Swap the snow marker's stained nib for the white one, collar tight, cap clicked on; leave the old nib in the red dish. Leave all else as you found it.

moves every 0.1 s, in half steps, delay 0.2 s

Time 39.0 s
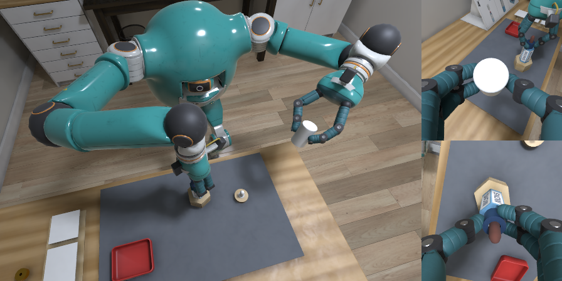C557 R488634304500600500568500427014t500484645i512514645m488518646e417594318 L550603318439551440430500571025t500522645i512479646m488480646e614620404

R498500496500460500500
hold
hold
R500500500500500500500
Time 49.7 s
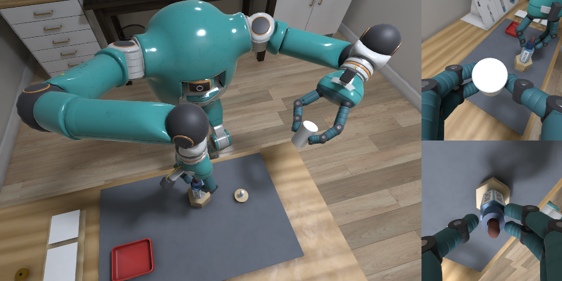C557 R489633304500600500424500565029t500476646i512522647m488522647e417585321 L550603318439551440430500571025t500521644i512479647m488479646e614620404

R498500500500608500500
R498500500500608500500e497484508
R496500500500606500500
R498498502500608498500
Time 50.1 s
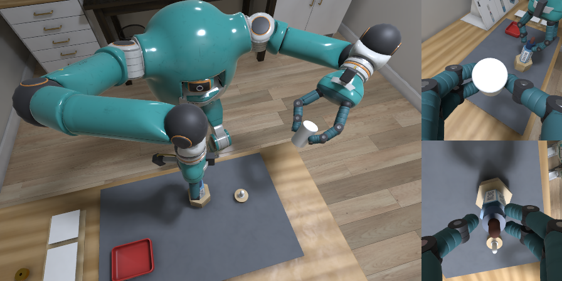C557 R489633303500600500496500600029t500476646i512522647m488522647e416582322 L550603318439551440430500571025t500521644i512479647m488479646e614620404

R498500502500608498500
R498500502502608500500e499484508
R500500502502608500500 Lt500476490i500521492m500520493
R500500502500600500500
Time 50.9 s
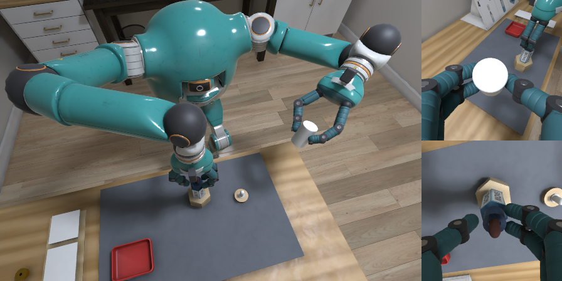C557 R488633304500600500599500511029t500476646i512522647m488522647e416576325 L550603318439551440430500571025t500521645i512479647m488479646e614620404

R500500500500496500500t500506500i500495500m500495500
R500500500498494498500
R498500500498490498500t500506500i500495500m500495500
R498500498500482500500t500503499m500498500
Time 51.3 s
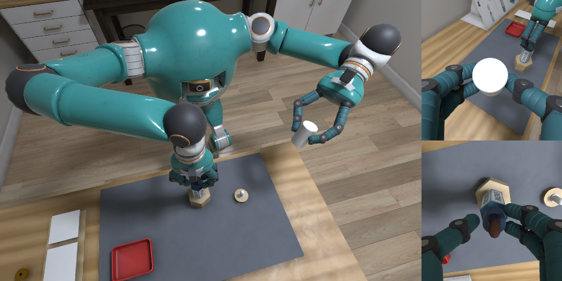C557 R488633304500600500599500511027t500477646i512521647m488521647e416576325 L550603318439551440430500571025t500521645i512479647m488479646e614620404

R500500498500448502500t500507497i500495498m500495498e504502498
R502500498500410502500t500511495i500491497m500491497
R502500498500394500500t500510496m500492497
R502500498500392500500
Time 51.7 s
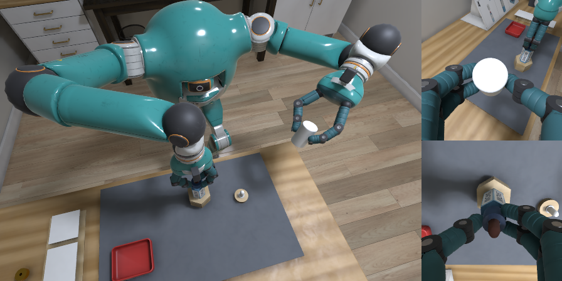C557 R488633304500600500595500532019t500482645i512518647m488518647e416577325 L550603318439551440430500571025t500521645i512479647m488479646e614620404

R500498498500392502500m500492497
R502500498500392502500e502508496
R502500498500394500500
R502498500500392500500
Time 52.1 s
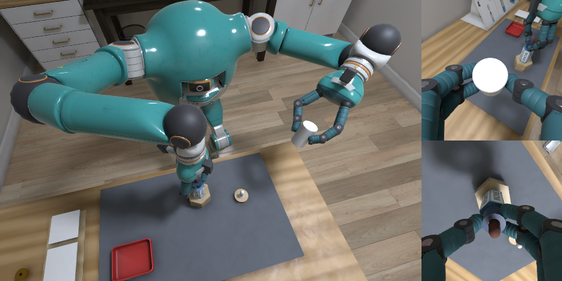C557 R488633303500600500542500591017t500483645i512517646m488517646e416581323 L550603318439551440430500571025t500521645i512479647m488479646e614620404

R502500500498392500500
R502500500498392500500
R502498502500392500500e502508496
R502500502500392502500
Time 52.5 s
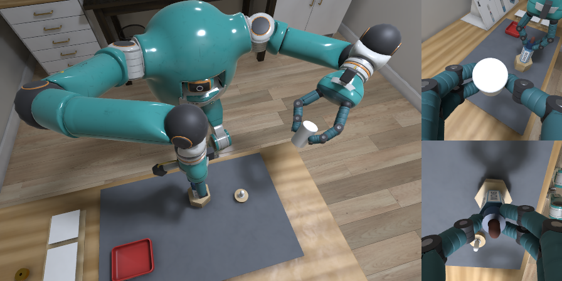C557 R489633303500600500453500588017t500483645i512517646m488517646e417583322 L550603318439551440430500571025t500521645i512479647m488479646e614620404

R502500502500392500500
R502498502500392500500
R502500502500392500500
R500500504500392500500e500506498
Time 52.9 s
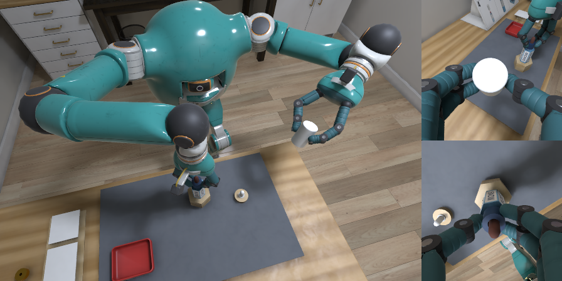C557 R489633304500600501403500526017t500483645i512517646m488517646e417586321 L550603318439551440430500571025t500521645i512479647m488479646e614620404

R500498504500392500500
R500498504498392500500
R498500502500392500500
R498500502500392500500
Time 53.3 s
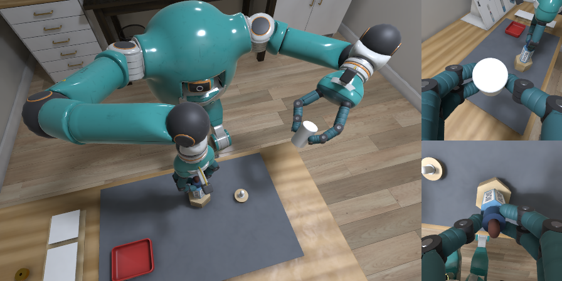C557 R489633304500600500416500446017t500483645i512517646m488517646e417588320 L550603318439551440430500571025t500521645i512479647m488479646e614620404

R498498502500392500500e498508498
R498500502500392502500
R498500502500392500500
R498498500500392500500
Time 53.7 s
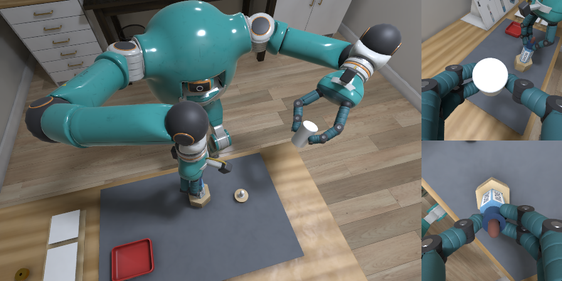C557 R489633305500600500482500402017t500483645i512517646m488517646e417591319 L550603318439551440430500571025t500521645i512479647m488479646e614620404

R496500500500392500500e500506498
R498500500500392500500
R498498500500392500500
R498500498500400502500
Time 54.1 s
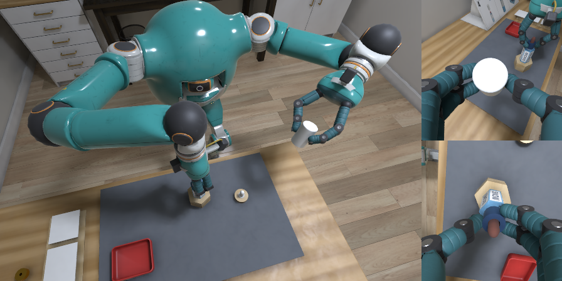C557 R488633305500600500560500420017t500483645i512517646m488517646e417594318 L550603318439551440430500571025t500521645i512479647m488479646e614620404

R498500498500438502500
R500500500500478500500
hold
R500500500500500500500
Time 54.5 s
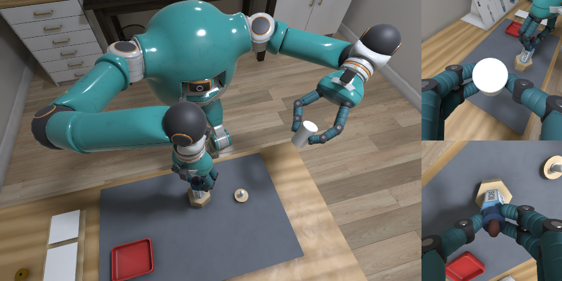C557 R488633304500600500594500466017t500483645i512517646m488517646e417596318 L550603318439551440430500571025t500521645i512479647m488479646e614620404

Rt500507498i500493498m500494499
R500500500500502500500t500502499i500498499m500498499
R500500500500506500500t500499500i500501500m500501500
R500500500500510500500t500498500i500502500m500502500
R500500502500520500500t500497500i500503500m500503500
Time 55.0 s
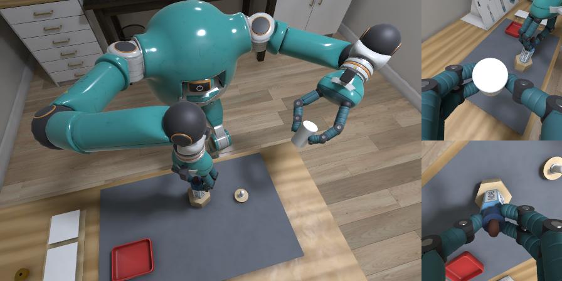C557 R488633304500600500594500466018t500482645i512518646m488517646e417596318 L550603318439551440430500571025t500521645i512479647m488479646e614620404

R500500502500554500500t500497500i500503500m500503500e498486504
R502500502500588500500i500503500
R502498502500604500500
R502500500500608500500t500499500
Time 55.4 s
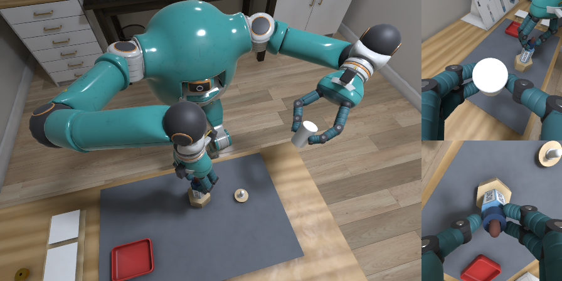C557 R488633304500600500579500439025t500479645i512521647m488521646e417595318 L550603318439551440430500571025t500521645i512479647m488479646e614620404

R502500500500608500500t500498500
R502500500500608498500m500501500e495484506
R502500500500608498500
R502498500500608500500
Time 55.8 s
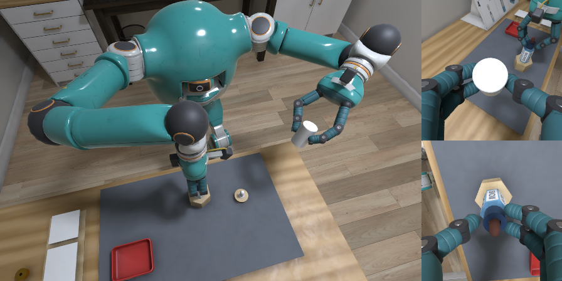C557 R488633305500600500509500400027t500477645i512522647m488521646e417593319 L550603318439551440430500571025t500521645i512479647m488479646e614620404

R502498498500608500500
R502500498500608500500
R500500498500608500500e502484504
R502500498500608500500
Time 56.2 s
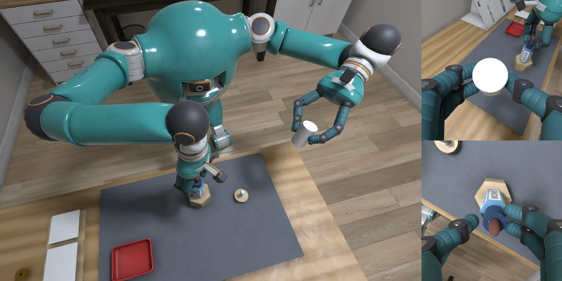C557 R489632305500600500433500425028t500477645i512522647m488522646e417590319 L550603318439551440430500571025t500521645i512479647m488479646e614620404

R500500496500608498500
R500502496500608498500
R500500496500608500500e499484506
R498500498500608500500
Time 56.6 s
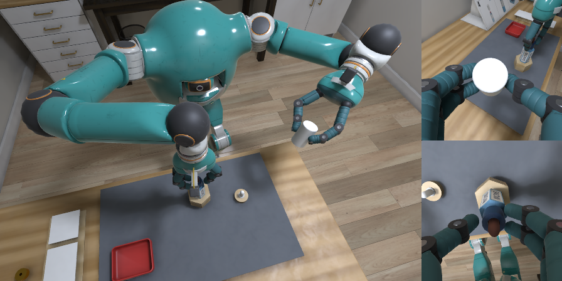C557 R489633304500600500401500488028t500477645i512522647m488522646e417588320 L550603318439551440430500571025t500521645i512479647m488479646e614620404

R498498500500608500500
R498500500500606500500
R498500498500606500500e497484508
R498500498500608498500
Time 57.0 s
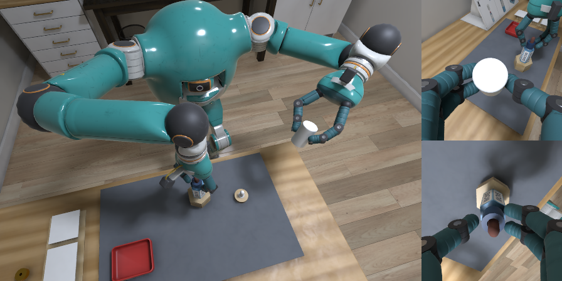C557 R489632304500600500431500572028t500477645i512522647m488522646e417585321 L550603318439551440430500571025t500521645i512479647m488479646e614620404

R498498500500608498500
R496498500500606500500
R496500500500608500500e499482508
R498500500500608500500
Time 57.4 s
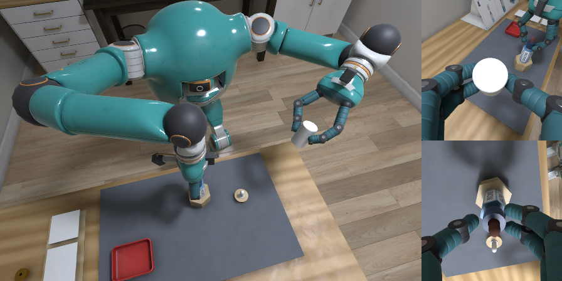C557 R488632303500600500506500600028t500477645i512522647m488522646e416582323 L550603318439551440430500571025t500521645i512479647m488479646e614620404

R498500502502608498500
R498500502500608498500
R498500502500608500500e503480508
R500500504502600500500
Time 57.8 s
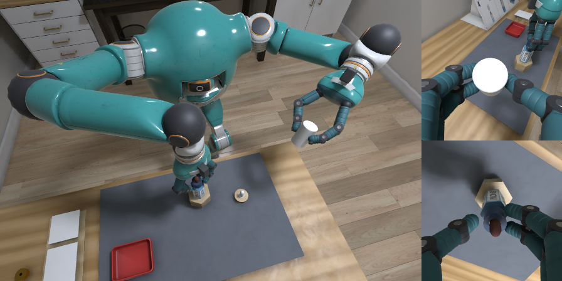C557 R488633303500600500577500563028t500477645i512522647m488522646e416579324 L550603318439551440430500571025t500521645i512479647m488479646e614620404

R502500502500562500500
R500500500500522500500
hold
hold
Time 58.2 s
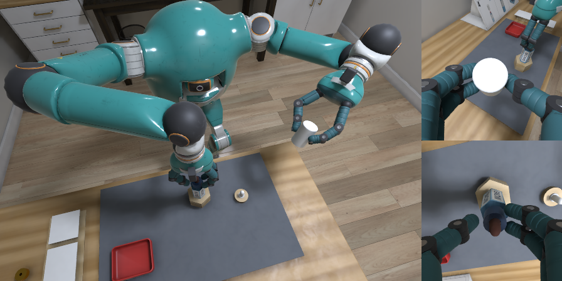C557 R488633304500600500599500512028t500477645i512522647m488522646e416576326 L550603318439551440430500571025t500521645i512479647m488479646e614620404

R500500500500496500500t500504500i500496500m500496500
R500500500500492500500i500495500
R500500500500490500500t500505500i500495500m500495500
R500500500500482500500t500502500i500499500m500499500 Lt500477490i500522491
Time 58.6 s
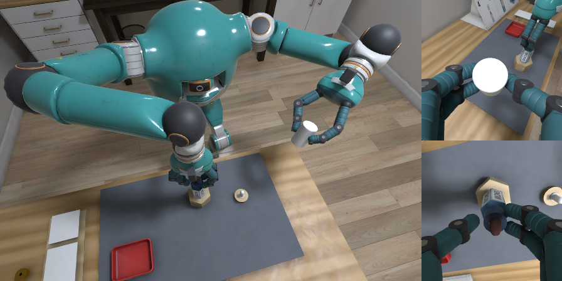C557 R488632304500600500599500512025t500478645i512521647m488521646e416576326 L550603318439551440430500571025t500521645i512479647m488479646e614620404

R500500498500446500500t500504499i500496499m500497499
R500500498500410500500t500509496i500492497m500493497
R500502498500396500500t500514494i500488495m500489496
R500500498500392500500t500512495i500489496m500491497e501512494
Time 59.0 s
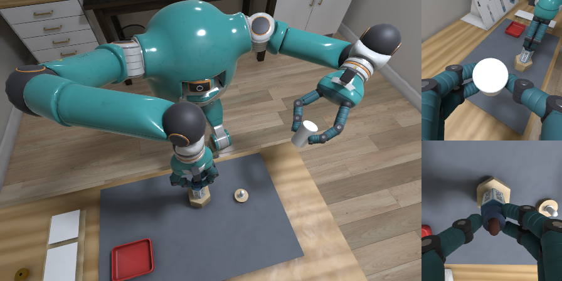C557 R488632304500600500595500532020t500481645i512519647m488518646e416577325 L550603318439551440430500571025t500521645i512479646m488479646e614620404

R502500498500392500500t500513495i500488496m500489497
R502500500498392500500t500514495i500487496
R502498500498392502500
R502500500500392502500i500488496e504508496
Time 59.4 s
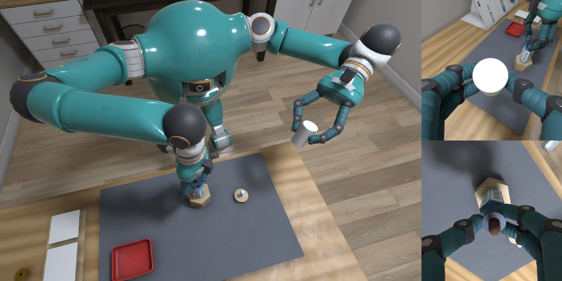C557 R488632303501600501532499595016t500483644i512517646m488516646e416580323 L550603318439551440430500571025t500521645i512479646m488479646e614620404

R502500500500392500500t500513495i500489496m500491497
R502500500500392500500t500511495m500492497
R502500500500392500500t500511496i500490497
R502500502500392500500t500510496
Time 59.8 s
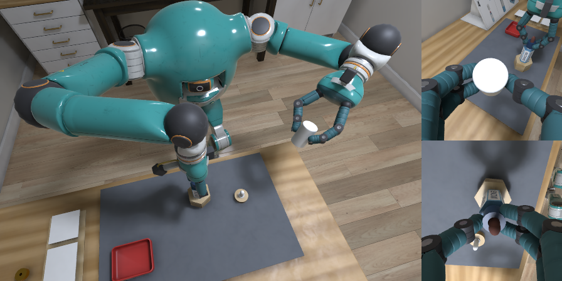C557 R489632303500600500453500588016t500483645i512517646m488516646e417583322 L550603318439551440430500571025t500521645i512479646m488479646e614620404

R502500502498392500500i500491497m500493498e502508496
R502500502498392500500
R502500502500392500500
R500500504500392502500t500509497
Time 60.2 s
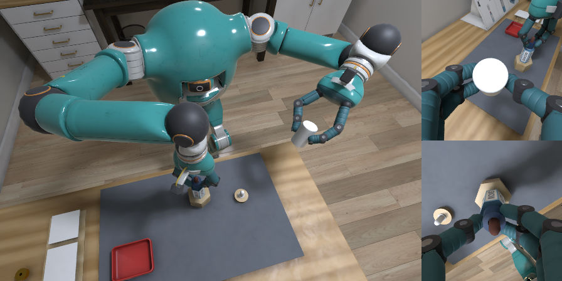C557 R489632304500600500403500525016t500483645i512517646m488516646e417586321 L550603318439551440430500571025t500521645i512479646m488479646e614620404

R500500502500392500500e498508498
R500500502500392500500
R498500502500392500500
R498500502500392500500
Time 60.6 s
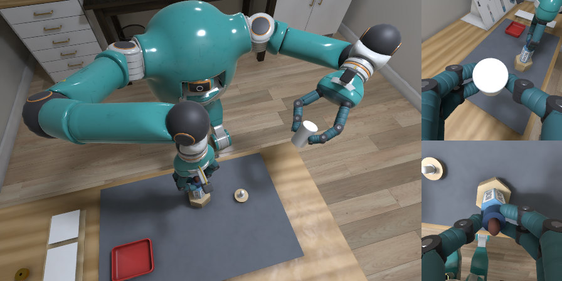C557 R489632304500600500416500446017t500483645i512517646m488516646e417588320 L550603318439551440430500571025t500521645i512479646m488479646e614620404

R498500502500392500500i500492497m500494498
R498500502500392500500t500509497e500506498
R498500502500392500500t500508497
R498500500500392500500
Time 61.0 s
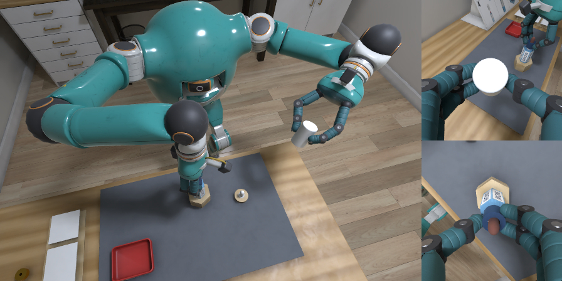C557 R489632305500600500482500402017t500483645i512517646m488516646e417592319 L550603318439551440430500571025t500521645i512479646m488479646e614620404

R498500500500392500500
R498500500498392500500e500506498
R498500498498392502500
R498500498500400502500
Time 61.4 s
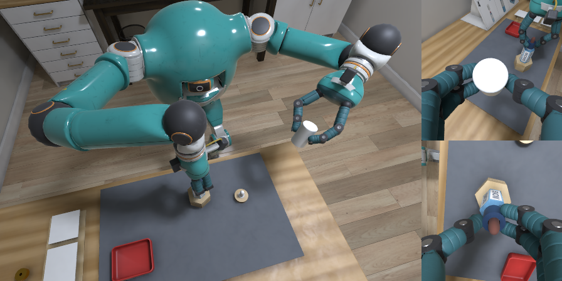C557 R488632305500600500560500420017t500483645i512517646m488516646e417594318 L550603318439551440430500571025t500521645i512479646m488479646e614620404

R500496500502438500500
R500488500500478500500
R500486500
R500486500
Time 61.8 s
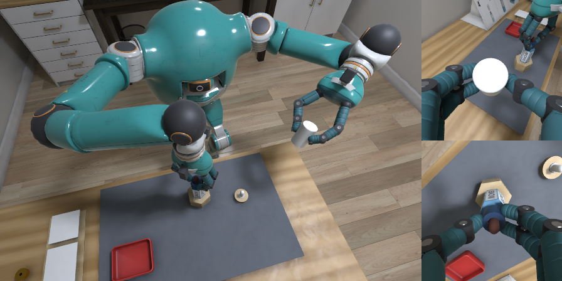C557 R488631304500600500594500466017t500483645i512517646m488516646e417595318 L550603318439551440430500571025t500521645i512479646m488479646e614620404

hold
hold
R500500500
hold
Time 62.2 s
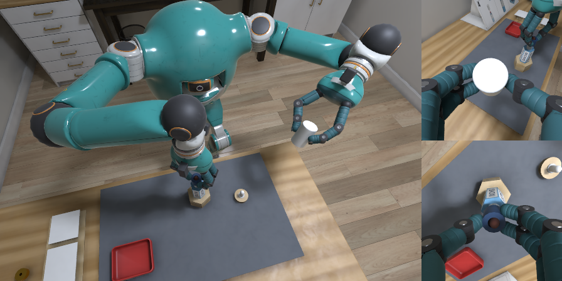C557 R488629304500600500594500467017t500483645i512517646m488516646e418594318 L550603318439551440430500571025t500521645i512479646m488479646e614620404

R500496500
R500478500500506500500
R500458498500514500500e507464509
R493452491500520500500e499456514
R481456484500526500500e491466513
R466476475500532500500
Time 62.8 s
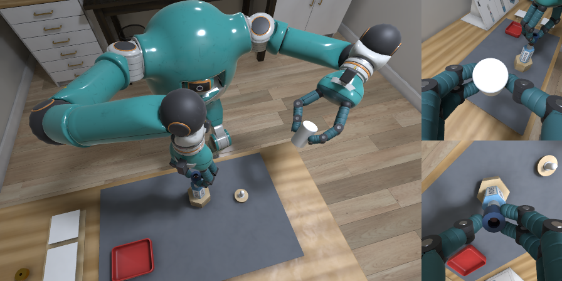C557 R488624304500600500593500462017t500483645i512517646m488516646e419591319 L550603318439551440430500571025t500521645i512479646m488479646e614620404

R455492466500534500500
R449504461500536500500
R451508463500536500500
R459516468500536500500
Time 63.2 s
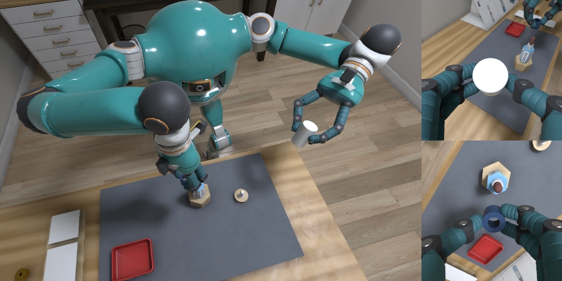C557 R481618299500600500581500442017t500483645i512517646m488516646e415587321 L550603318439551440430500571025t500521645i512479646m488479646e614620404

R464528473498536500500
R472542479498536500500
R479554486500534500500
R487570489500534500500
